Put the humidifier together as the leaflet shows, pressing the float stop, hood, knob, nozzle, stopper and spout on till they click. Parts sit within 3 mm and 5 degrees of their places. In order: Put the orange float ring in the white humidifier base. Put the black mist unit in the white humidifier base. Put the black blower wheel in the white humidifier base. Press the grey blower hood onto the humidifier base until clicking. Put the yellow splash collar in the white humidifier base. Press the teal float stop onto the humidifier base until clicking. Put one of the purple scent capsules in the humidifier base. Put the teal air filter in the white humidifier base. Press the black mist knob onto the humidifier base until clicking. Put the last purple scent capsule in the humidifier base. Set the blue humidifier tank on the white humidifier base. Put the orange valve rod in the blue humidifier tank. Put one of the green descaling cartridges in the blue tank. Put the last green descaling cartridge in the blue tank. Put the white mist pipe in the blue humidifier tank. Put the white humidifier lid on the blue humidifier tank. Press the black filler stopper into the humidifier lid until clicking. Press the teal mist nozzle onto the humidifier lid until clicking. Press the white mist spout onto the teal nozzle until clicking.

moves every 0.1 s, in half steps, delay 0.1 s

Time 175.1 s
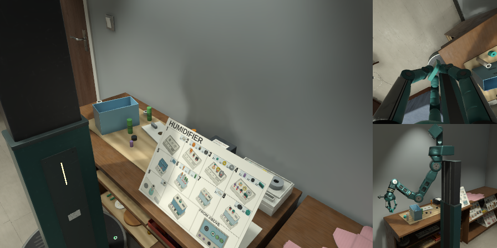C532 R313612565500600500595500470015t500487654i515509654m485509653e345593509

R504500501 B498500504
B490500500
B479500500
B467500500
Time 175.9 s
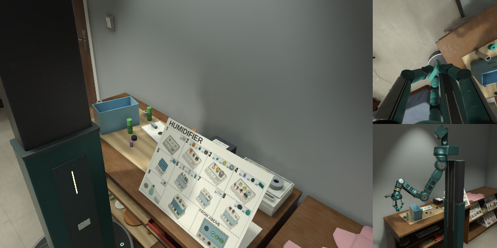C532 R327612549500600500596500472015t500487654i515509654m485509653e363593491

B434500501
B434500501
B436500501
B441500500
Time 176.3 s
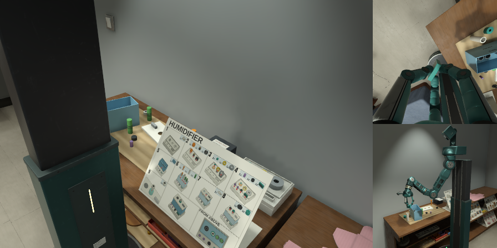C532 R350612527500600500596500472015t500487654i515509654m485509653e383593471

B447500500
B456500500
B465500501
B477500501
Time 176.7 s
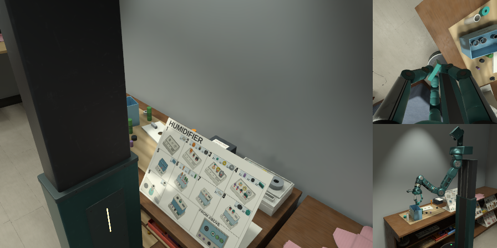C532 R363612514500600500596500472015t500487654i515509654m485509653e397593457

R495502505 B488500500
B497500498
B501500494
B501500488
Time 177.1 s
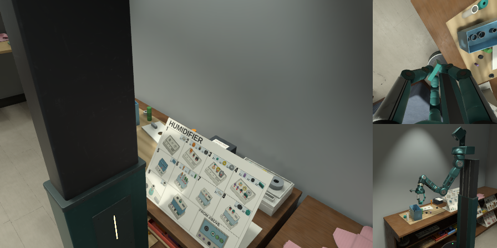C532 R366612511500600500596500472015t500487654i515509654m485509653e399593456

B500500481
B500500476
R505498497 B500500471
B500500466
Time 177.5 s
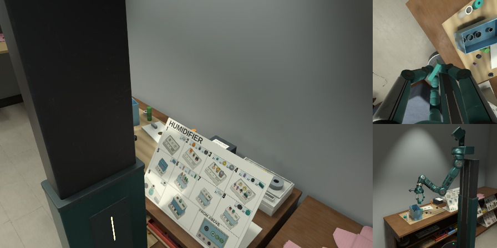C532 R372612515500600500594500466015t500487654i515509654m485509653e403593457

B500500460
R500500502 B500500456
B500500451
B500500446
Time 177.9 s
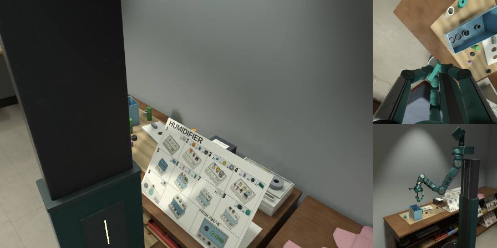C532 R387612521500600500589500455015t500487654i515509654m485509653e411593460

R502500500 B500500441
R502500500 B500500438
B500500434
B500500430
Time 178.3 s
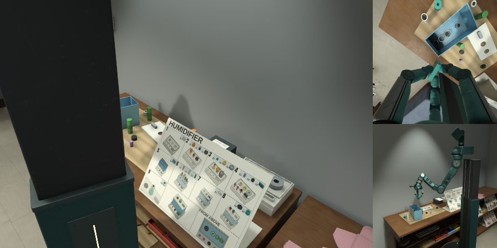C532 R409612526500600500580500440015t500487654i515509654m485509653e422593462

B500500427
B500500424
B500500421
B500500418
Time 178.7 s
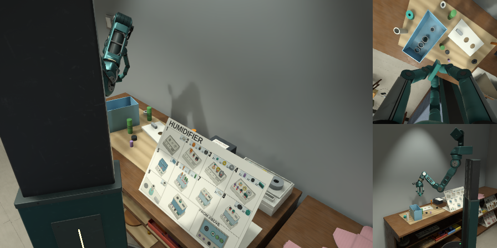C532 R437612526500600500565500424015t500487654i515509654m485509653e436593461

B500500417
R500500500 B500500416
B500500414
B500500412
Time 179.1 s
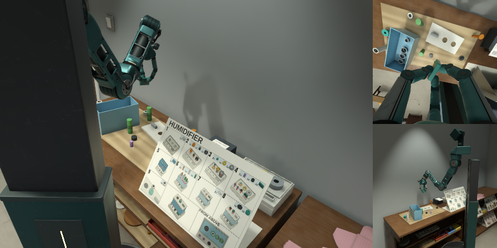C532 R467612520500600500544500410015t500487654i515509654m485509653e450593457

B500500412
B500500413
B500500413
B500500414
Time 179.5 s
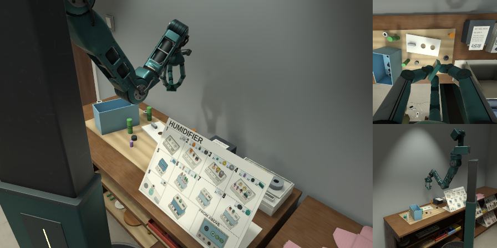C532 R497612505500600500519500402015t500487654i515509654m485509653e464593449

B500500414
B500500416
B500500418
B500500420
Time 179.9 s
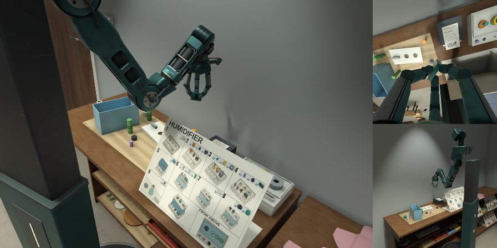C532 R521612484500600500494500400015t500487654i515509654m485509653e475593438

B500500422
B500500425
B500500429
B500500432
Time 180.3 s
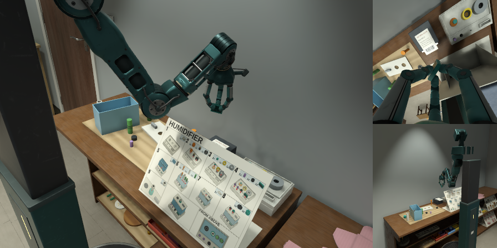C532 R537612460500600500471500404015t500487654i515509654m485509653e482593426

B500500436
B500500440
B500500444
B500500449
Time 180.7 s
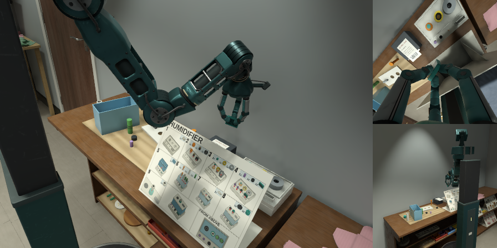C532 R546612438500600500454500411015t500487654i515509654m485509653e485593416

B500500454
R500500502 B500500458
B500500463
B500500469
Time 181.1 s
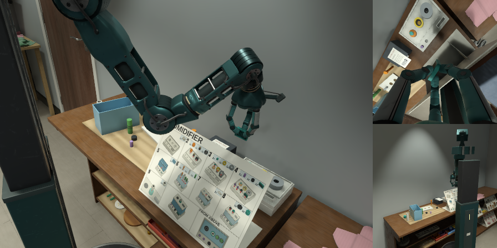C532 R550612422500600500442500419015t500487654i515509654m485509653e487593408

B500500475
B500500480
R498500502 B500500486
B500500492
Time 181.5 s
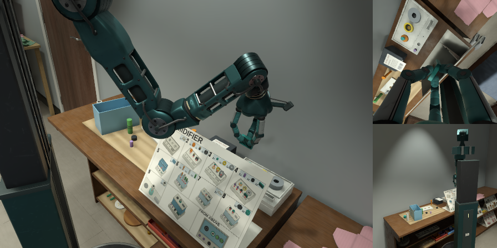C532 R552612413500600500436500423015t500487654i515509654m485509653e487593404

hold
hold
hold
E510501
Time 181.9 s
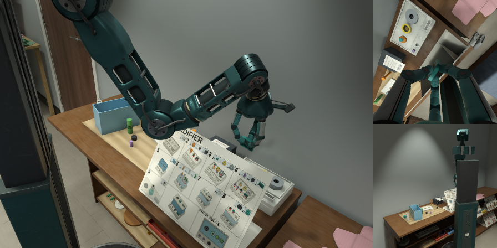C532 R551612412500600500436500424015t500487654i515509654m485509653e487593404

E535506
E568511
E596516
E609519
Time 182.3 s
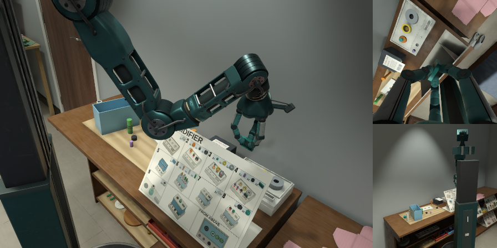C532 R551612412500600500436500423015t500487654i515509654m485509653e487593404

E602518
E575513
hold
hold
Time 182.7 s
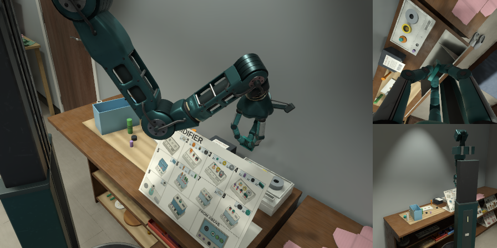C532 R551612412500600500436500423015t500487654i515509654m485509653e487593404

hold
hold
hold
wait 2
R515512501
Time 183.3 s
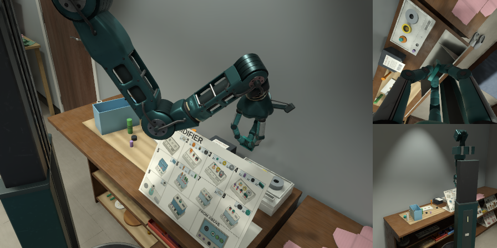C532 R552613412500600500436500423015t500487654i515509654m485509653e487593404

R532526503498502499500
R546548506497504496500
R555570508496504494500
R559584508496506494500
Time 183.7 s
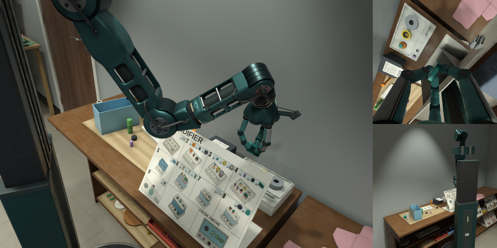C532 R560622413501600498434500425015t500487654i515509654m485509653e488592405

R559590508496506494500
R559594508495506493500
R555596508495506493500
R549596505496504494500
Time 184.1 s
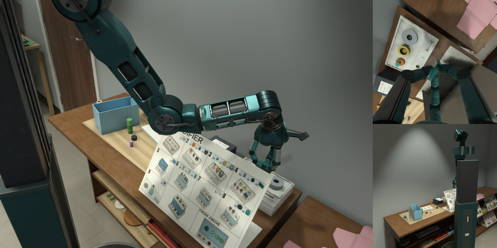C532 R573642414504600495430499428015t500487654i515509654m485509653e493590407

R542592506498502495500
R527578505
R513560502
R503532499
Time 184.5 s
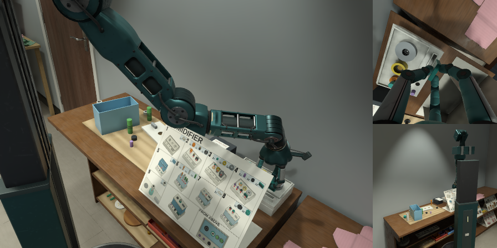C532 R579659415505600494430499429015t500487654i515509654m485509653e500585407

R500510500
hold
hold
hold
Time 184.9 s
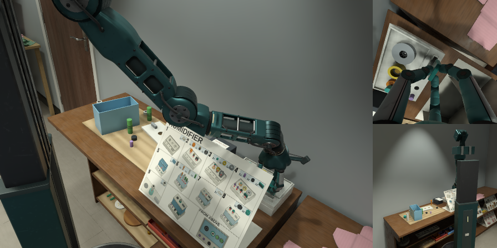C532 R579661415506600494430500429015t500487654i515509654m485509653e500585407

R500506500e500508500
R500514500e500516500
R500516500e500518500
R500508500
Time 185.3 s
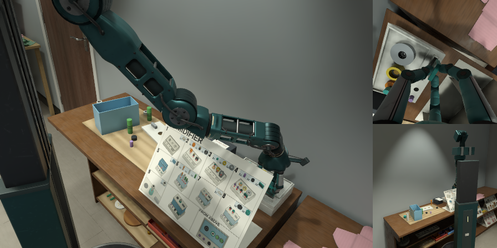C532 R579663415506600494430500429015t500487654i515509654m485509653e500587407

R500502500
hold
hold
hold
R501500503497500496500
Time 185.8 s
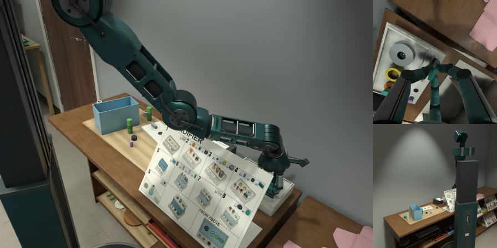C532 R579663415506600494430500429015t500487654i515509654m485509653e500587407

R500502504493500492500
R497504505488500489500
R498502508487500486500
R498504508489500490500
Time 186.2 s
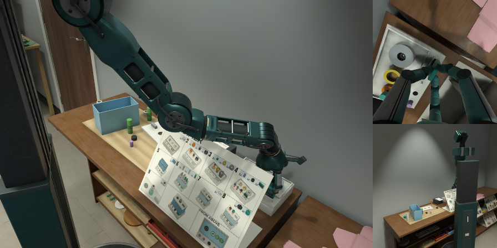C532 R579664416514598487430500429015t500487654i515509654m485509653e495591410

R498508504493500492500
R499508502
R496506503
R496504503503500504500
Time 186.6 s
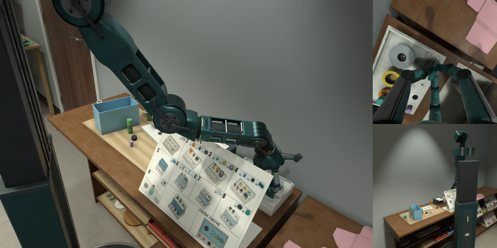C532 R579665416517597484430501429014t500487654i515509654m485508653e493592411

R500506500507500508500
R504508497510500512500
R505510496512498513500
R502512496510498512500
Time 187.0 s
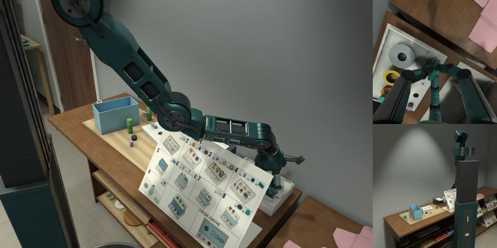C532 R579665416511599490430500428014t500488654i515509654m486508652e498589409

R501514498
R499518497t500514494i495497498m506497498
R502502501500500500500
R500502500
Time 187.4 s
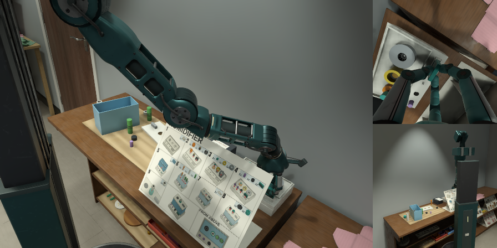C532 R579665416509599492430501428015t500487654i515509654m485508653e500587408

Rt500514493m506496497
hold
hold
hold
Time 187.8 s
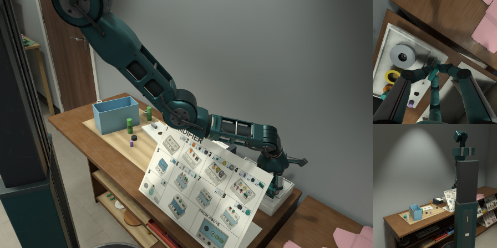C532 R580665416509599492430501428015t500487654i515509654m485508653e500587408

R498502499
R500500500
R500496500
R500492500
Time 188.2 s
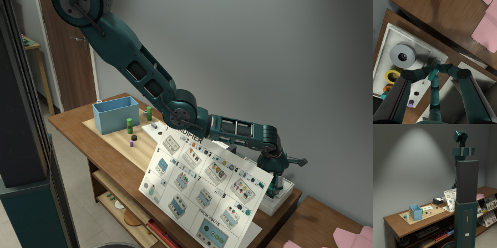C532 R580665416508599492430500428015t500487654i515509654m485508653e500587408

R500492500
R500494500
hold
hold
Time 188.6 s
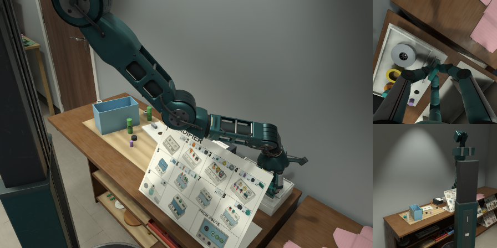C532 R580664416509599492430500428015t500487654i515509654m485508653e499588408

hold
R499500502497500496500
R496500500491500487500
R493502501489500486500
R495506502492500489500
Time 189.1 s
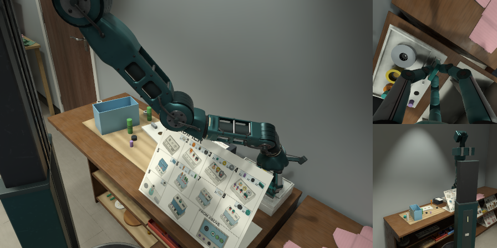C532 R579664416514598488431501428015t500487654i515509654m485508653e494592410

R498506504
R496506503498500499500
R499504502501500503500
R500504500505500507500
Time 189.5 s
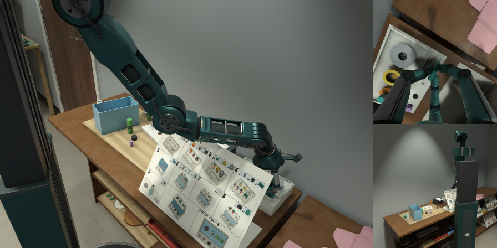C532 R579665417517597486431502428015t500487654i515509654m486508653e493592410

R504506497511500510500
R505508494512500513500
R505510496511500510500
R502512496
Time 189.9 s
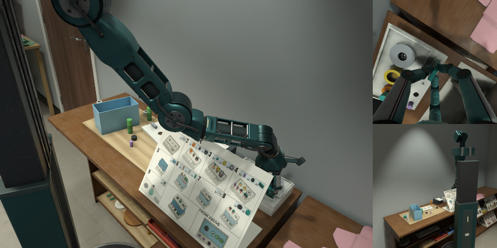C532 R580665416510599493430502428015t500487654i515509654m485508653e499587408

R500500500498500499500
R500500500497500501500
R502502501
hold
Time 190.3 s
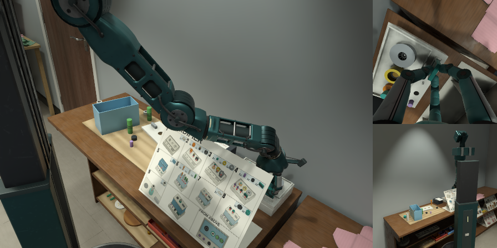C532 R580665416509599493430502428015t500487654i515509654m485508653e499588408

hold
hold
R500500500
R500498500
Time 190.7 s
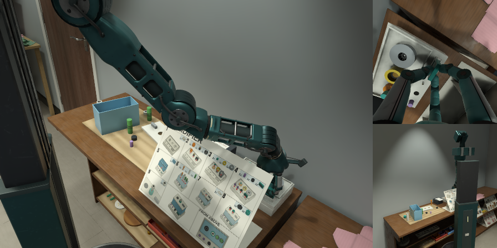C532 R580665416509599493430502428015t500487654i515509654m485508653e499588408

R500494500
R500490500
R502490501
R500494500
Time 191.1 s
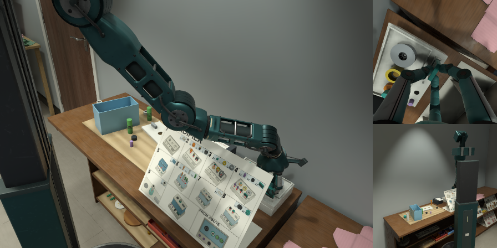C532 R580664416509599493430502428015t500487654i515509654m485508653e499588408

R500496500
hold
hold
hold
R499500502497500496500
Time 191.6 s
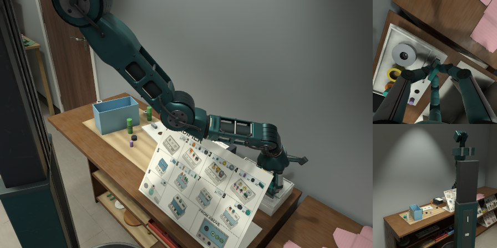C532 R580663416509599493430502428015t500487654i515509654m485508653e498588408

R497502501489500490500
R495506502488500487500
R496508503491500491500
R496508503494500495500
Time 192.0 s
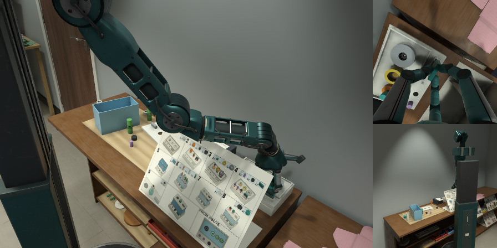C532 R579664416515598488431502428015t500487654i515509654m485508653e494592410

R496506503
R498504504504500502500
R503504499508500506500
R505504496510500512500
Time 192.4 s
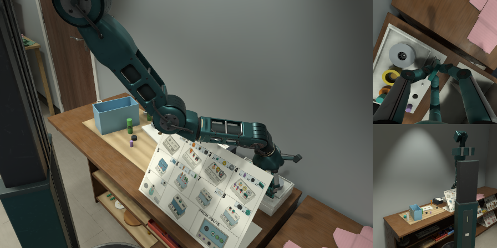C532 R579665417516598487430502428015t500487654i515509654m485508653e494591410

R505506494512500513500
R505506496511500510500
R502508496
R501510498
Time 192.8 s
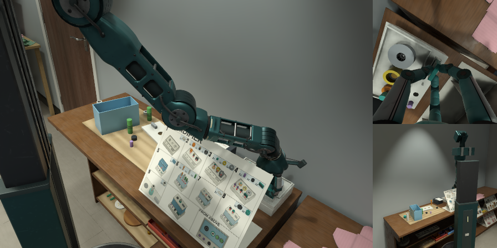C532 R580667416508600494430502428015t500487654i515509654m485508653e501586408

R500510500
R500508500
hold
R500502500
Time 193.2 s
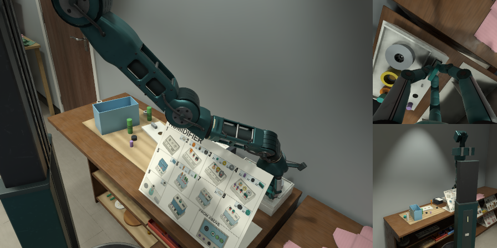C532 R579669416508600495430502428015t500487654i515509654m485508653e502585408

hold
hold
R500500500t500509496i497498499m504498498
Rt500502499i499500500m501499500
Rt500499500i501500500m499500500
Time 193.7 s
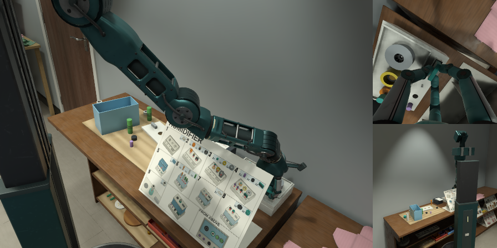C532 R579669416508600494430502428015t500487654i515509654m485508653e502586408

Rt500499500i501501500m499501500
Rt500499500i502501500m498501500
R500498500t500499499i503502500m497502500
R499496497t500492498i506504499m493504499
